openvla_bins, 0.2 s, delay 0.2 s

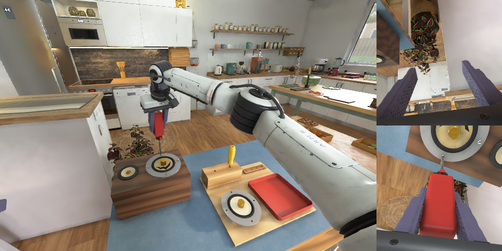R -136 7 647, -20 68 70, -84 24 -48, 42. L -446 177 300, -20 24 95, -97 12 -23, 80. Base. Camera 599, 0 -89 -45

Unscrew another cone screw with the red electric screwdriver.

128 128 128 128 128 128 63 128 128 128 128 128 128 159 128 128 128
